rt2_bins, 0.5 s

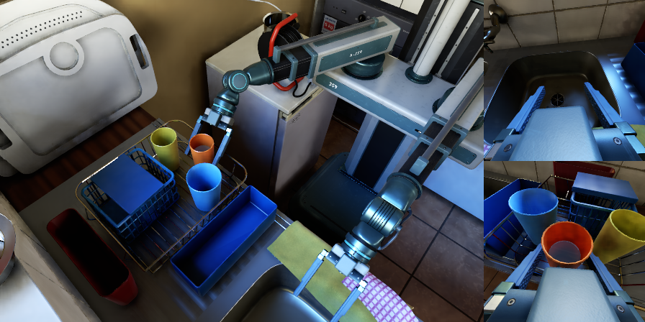R 694 -308 970, 79 17 -59, 22 -98 1, 80. L 808 170 977, 83 0 -56, 0 -100 0, 80. Camera 1053 169 1740, -45 -40 -80, -68 74 1

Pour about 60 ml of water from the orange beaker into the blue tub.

0 131 129 125 128 132 128 128 128 128 128 128 128 128 0
